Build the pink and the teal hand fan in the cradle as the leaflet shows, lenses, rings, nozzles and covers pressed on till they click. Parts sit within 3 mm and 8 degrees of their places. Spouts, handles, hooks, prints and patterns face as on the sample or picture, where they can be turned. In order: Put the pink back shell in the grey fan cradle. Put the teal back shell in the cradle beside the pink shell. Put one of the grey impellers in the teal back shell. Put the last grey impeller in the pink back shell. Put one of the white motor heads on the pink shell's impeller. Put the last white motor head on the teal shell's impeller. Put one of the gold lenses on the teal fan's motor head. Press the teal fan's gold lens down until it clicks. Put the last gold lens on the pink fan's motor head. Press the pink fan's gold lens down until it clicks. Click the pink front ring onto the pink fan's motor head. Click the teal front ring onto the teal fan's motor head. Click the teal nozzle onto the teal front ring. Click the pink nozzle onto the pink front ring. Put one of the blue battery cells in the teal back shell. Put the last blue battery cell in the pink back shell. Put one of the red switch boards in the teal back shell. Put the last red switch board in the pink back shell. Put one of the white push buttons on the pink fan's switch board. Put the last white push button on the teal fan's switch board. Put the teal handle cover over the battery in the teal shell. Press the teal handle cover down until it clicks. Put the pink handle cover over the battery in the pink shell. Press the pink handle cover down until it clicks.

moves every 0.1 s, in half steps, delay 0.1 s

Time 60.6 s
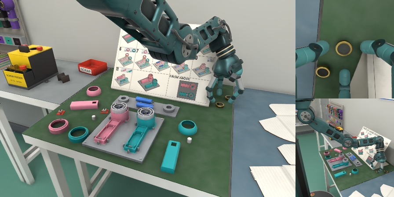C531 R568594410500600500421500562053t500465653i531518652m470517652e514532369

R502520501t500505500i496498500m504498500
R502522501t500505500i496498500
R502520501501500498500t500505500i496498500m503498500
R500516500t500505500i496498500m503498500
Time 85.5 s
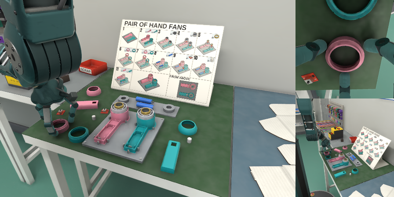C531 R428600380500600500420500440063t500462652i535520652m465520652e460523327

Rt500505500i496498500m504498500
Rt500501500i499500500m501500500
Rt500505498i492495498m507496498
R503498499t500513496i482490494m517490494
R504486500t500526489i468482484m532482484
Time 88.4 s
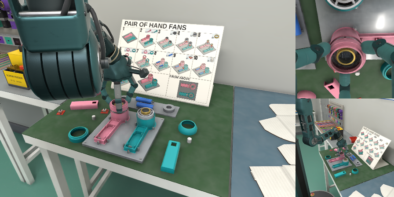C531 R477587390499600500420499440052t500468651i531518652m469518652e473524315

R500516500i456476470m544476471
R500518500t500534483i456476470m544476471
R500526500i456476471m544476471
R500532500
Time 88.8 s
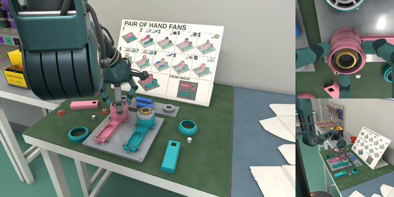C531 R477589390500600500420500439052t500468651i531518651m469518651e473524315

R500530500
hold
hold
R499514497t500518493i475486490m524486490
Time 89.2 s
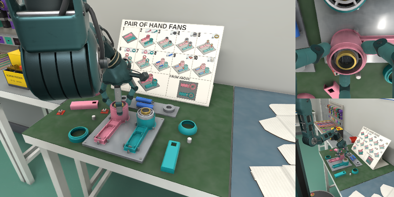C531 R477590390500600501420500440052t500469651i531518651m470518651e473524315

R499500497t500499500i499500500m501500500
R499498497i500500501m500500501
Rt500499500i501500500m499500500
R499500497500500500500t500499500i501500500m499500500
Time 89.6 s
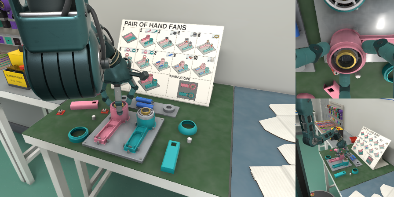C531 R477589390500600500420499440055t500467651i532519651m468518651e473525315

Rt500498500i501501500m499501500
Rt500492501i506503500m495503500
Rt500490501m493504500
Rt500493501i504502501m495503501
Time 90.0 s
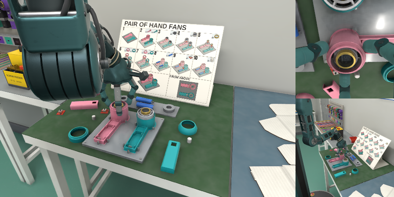C531 R477589390500600500420499440061t500463651i535520652m466520652e473524315

R500496500t500497501
R501478498t500495500i504502500m496502500
R495462496t500495500i504502500
R479462487501500498500
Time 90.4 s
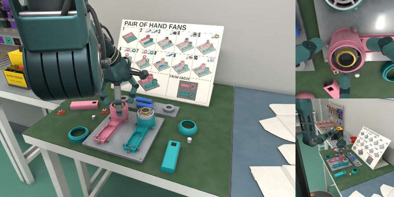C531 R477588390500600499420499440073t500456652i539522652m461523653e473524314

R456472471502500496500
R424488449502500496500
R402506434503500497500
R400532429500500500500
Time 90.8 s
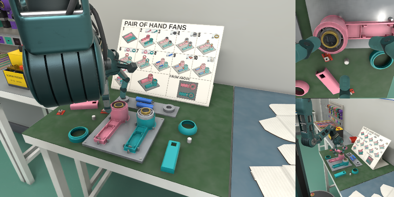C531 R467581384502600501420502440081t500451652i542524652m458524652e475524310

R412550436498500506500
R440550456
R469540476496502505500
R486522492
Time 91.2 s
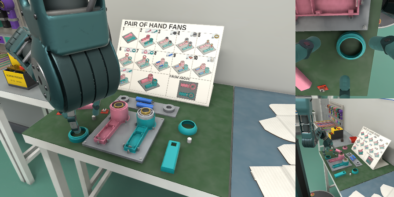C531 R448589370501600502420502440081t500451652i542524652m458524652e478524310

hold
hold
R500502500t500501500i499500500
R500512500t500505500i496498500m504498500
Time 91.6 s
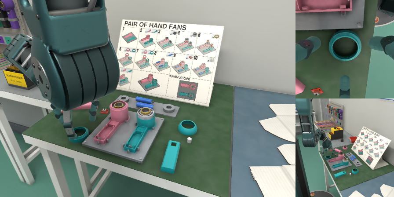C531 R447592369500600500420500440081t500451652i542524652m458524652e477524311

R500524500
R500528500t500505500i496498500m504498500
R498526499t500505500i496498500m504498500
R498520499t500505500i496498500m504498500
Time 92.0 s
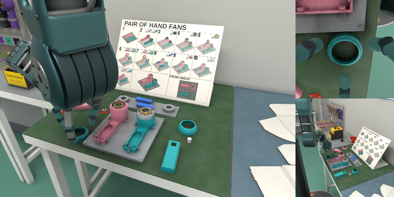C531 R447596369500600500420500440073t500456652i539522652m461523652e477524311

R500516500t500505500i496498500m504498500
R502510501t500505500i496498500m504498500
R500506500t500505500i496498500m504498500
Rt500505500i496498500m504498500
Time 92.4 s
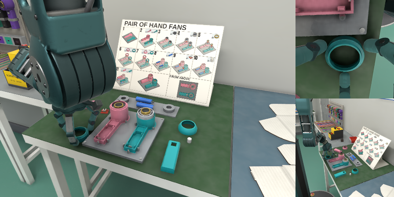C531 R446600369500600500420500440063t500462652i535520652m465520652e476524312

Rt500505500i496498500m504498500
Rt500499500i499500500m501500500
Rt500505498i492496498m507496498
R502498501t500513496i483490494m517490495
R506484500t500526489i469482484m531482485
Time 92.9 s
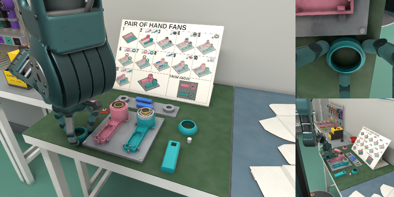C531 R446600369500600500420500440058t500465653i533519653m467519652e476524312

R516468502500502500500t500537481i456475471m543475472
R547452506500510500500t500537481i456475471m543475471
R577440512500516500500
R598440514500520500500
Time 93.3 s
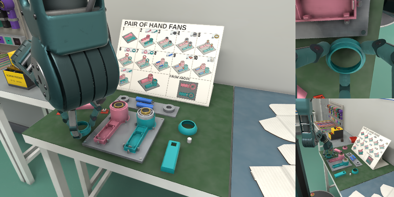C531 R451594370500600500418500443052t500467652i530517651m469518652e478524309

R608446516501522498500m543475471
R612458522501522498500
R614470527501522498500
R613484536501522498500
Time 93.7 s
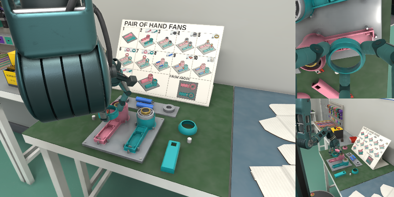C531 R474582374499600500410499457052t500467652i530517651m469518652e476523302

R604496536499518497500
R577506529499512497500
R544512518501508498500
R519510508
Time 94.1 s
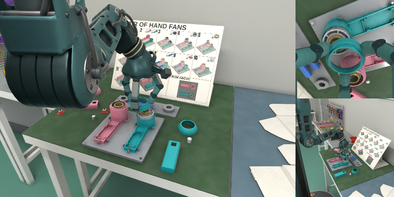C531 R496580381499600500405499469052t500467652i530517651m469518652e472524309

R506504502
hold
hold
R501510498501500498500
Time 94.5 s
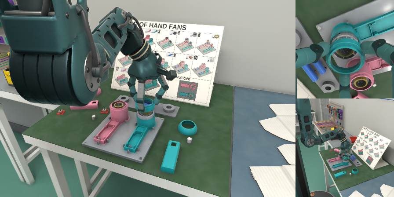C531 R498582381499600500404500471052t500467652i530517651m469518652e472524311

R503520497502500496500
R503522499
R501518498
R500514500
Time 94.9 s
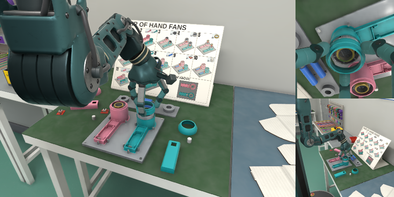C531 R499585381501600501404501471052t500467652i530517651m469518652e472524310

R500514500
R499514502
R499514502
R500514500
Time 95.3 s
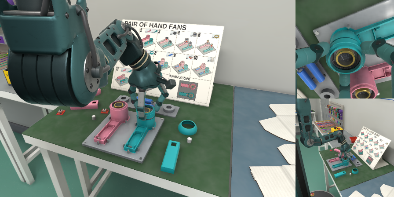C531 R499588381501600501404501471052t500467652i530517651m469518652e472524310

R501518498
R501526498
R501532498
R499532497
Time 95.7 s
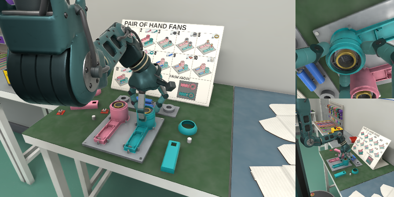C531 R499589381502600502404502471052t500467651i530517651m469518651e472524311

hold
hold
R502514496497502501500t500519493i476486490m524486490
R502500494497504501500t500499500i499500501m501500501
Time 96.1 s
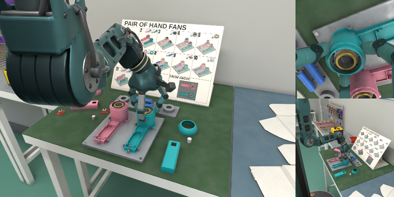C531 R499590381502600502404502471052t500467651i530517651m469518651e472524311

R502500496497504501500i501500500m500500501
R502500496t500499500i501500500m499500500
Rt500499500i501500500
Rt500498500i501501500m499501500
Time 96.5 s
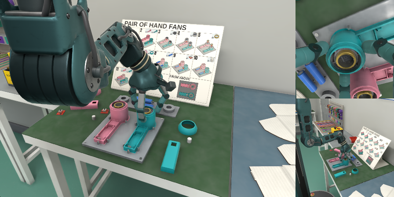C531 R499589381501600501404501473057t500465652i532519651m468519652e472524310

Rt500492500i506503500m495503500
Rt500491500m493504500
Rt500494501i504503501m495503501
R500498500t500497501i503502501
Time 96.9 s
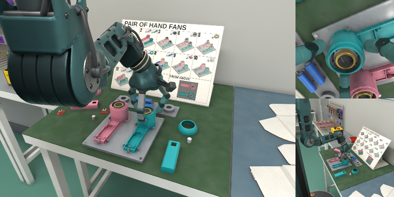C531 R499589381501600501404501473068t500458652i536521651m463521652e472524310

R500482500t500495501i505503501m496502501
R503466499t500496500m497502500
R518462499502504501500
R539470499502510501500
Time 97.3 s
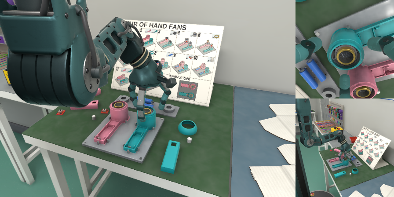C531 R499585381501600501404501473078t500452653i541524653m459524653e472524310

R575492496501518503500
R604514493499524502500
R615532489498524499500
R606542485496520498500
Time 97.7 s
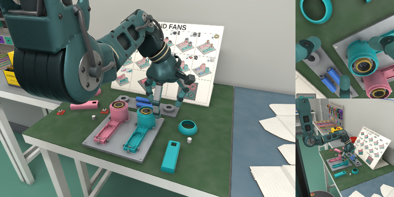C531 R511582380500600502402500483081t500451652i542524653m458524653e472524315

R574542487496514498500
R542534493498508499500
R517518496
hold
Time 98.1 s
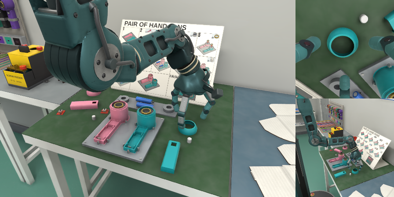C531 R531592377499600500400499496081t500451652i542524653m458524653e477524322

R498502499
hold
R500502500t500503500i498499500m502499500
R500512500t500505500i496497500m504497500
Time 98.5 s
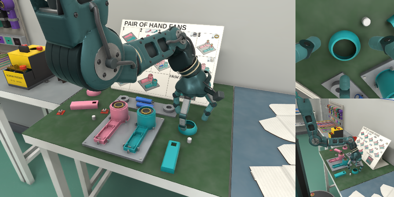C531 R532592377500600500400500496081t500451652i542524653m458524653e477524323

R499524502t500505500
R499528502t500505500i496497500m504497500
R500526500t500505500i496497500m504497500
R500520500t500505500i495497500m505497500
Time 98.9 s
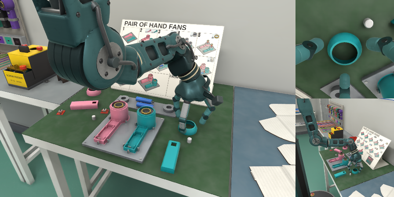C531 R532597377500600500400500496071t500457653i538522653m461522653e478524323

R500516500501502498500t500505500i495497500m505497500
R500510500t500505500i495497500m505497500
R500506500t500505500i495497500m505497500
Rt500505500i495497500m505497500
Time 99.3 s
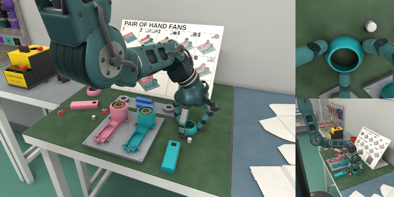C531 R532600377500600500400500497059t500463653i533519653m467519653e478524324

R500502500t500502499i497498499m503498499
Rt500505498i492495497m508496497
Rt500509497i487493496m512493496
R500498500t500511497i486492496m513493496
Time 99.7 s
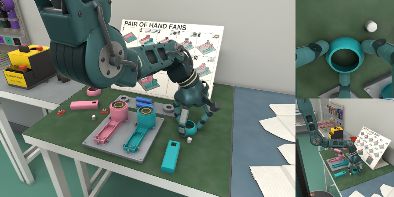C531 R532600377500600500400500497056t500464652i532518653m469518653e478524324

R497486501500498500500
R488468502500496500500
R465446505500490500500
R441432508500482500500m513493496
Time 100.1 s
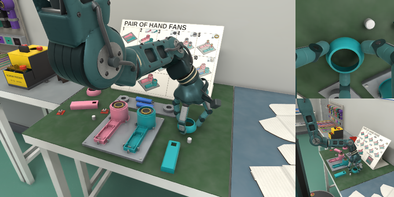C531 R531597377501600500400501496054t500465652i531518652m469518652e477524323

R420428510500474500500
R407434510500470500500
R401456509499470502500
R406482509499472502500
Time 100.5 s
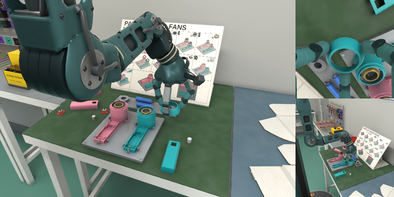C531 R517584379501600500402501481054t500465652i531518652m469518652e472524314

R430502506499480502500
R460512503499488502500
R481510503
hold
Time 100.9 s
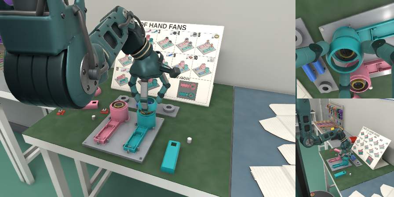C531 R499581381501600500407501463054t500465652i531518652m469518652e472524309

R500502500501500503500
hold
hold
R500508500499500497500t500508498i488493496m511494497
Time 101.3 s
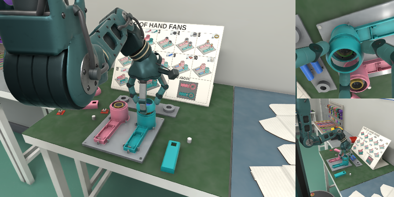C531 R499581381500600500407500463054t500465652i531518652m469518652e472524309

R500516500t500506498i490495497m509495497
R500516500t500505499i492496498m508496498
R500514500i493496498m507496498
R500512500t500504499i494497498m506497499
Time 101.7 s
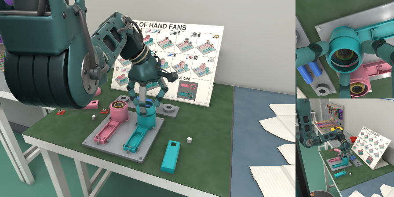C531 R499584381501600500407501463054t500465652i531518652m469518652e472524309

R500510500m505497499
R500510500t500504499
R500512500t500503499i495497499m505498499
R500512500500500500500
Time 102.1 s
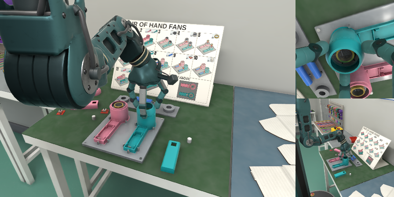C531 R499586381501600500407501463055t500465652i531518652m469518652e472524309

Rm504498499
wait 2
Rt500513497i483490495m517491495
Rt500527489i466481483m533481483
Rt500539479i453473466m546474467
Rt500540478i452472464m547473465
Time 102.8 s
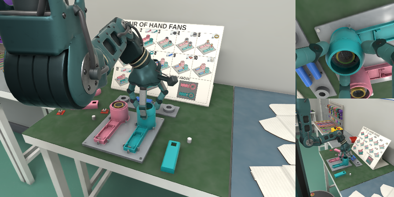C531 R499586381502600500407502463053t500467652i531518652m470517652e472524309

R498512499
R499518497t500538479
R499524497
R499530497i453473466
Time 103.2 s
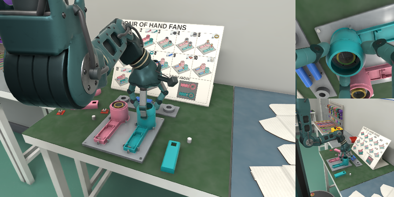C531 R499587381502600501407502463051t500468651i530518651m470517651e472524309

hold
hold
R496512498t500530486i462478478m538478478
R496500498t500511497i485491496m515492496
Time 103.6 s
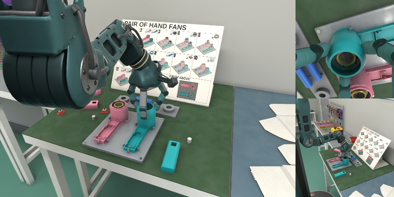C531 R499587381502600501407502463051t500468651i530518651m470517651e472524309

R498500499t500499500i500500501m500500501
R498500499i501500500m499500500
Rt500499500m499500500
Rt500499499i501500499m499501499
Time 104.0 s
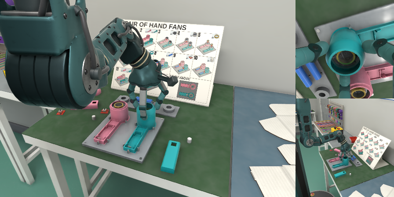C531 R499587381501600500407501463057t500465651i533519652m468518652e472524309

Rt500495500i504502500m496502500
Rt500492500i506504500m494504500
Rt500493501i505503501
R498498499t500496501m497502501
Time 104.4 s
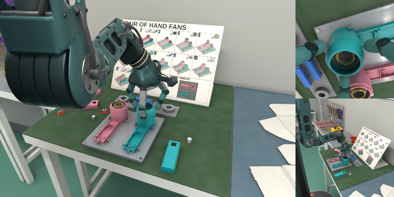C531 R499587381501600500407501463064t500460651i535520652m465520652e472524309

R498484499t500494501i505503501m495503501
R500468500
R496460505500496500500
R487462516498490499500
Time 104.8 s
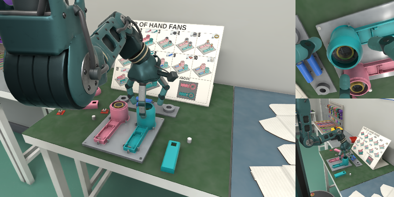C531 R498582381502600500407502462079t500452652i541524653m459524653e472524309

R464474541497476501500
R441490564497462503500
R426504580497452503500
R421512587497450503500
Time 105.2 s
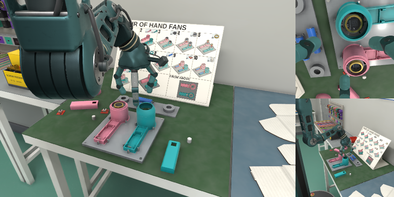C531 R489578391501600498418500443080t500452652i542524653m458524653e473524315

R419518588499448502500
R417522587501446503500
R418524585501448503500
R418524585503448503500
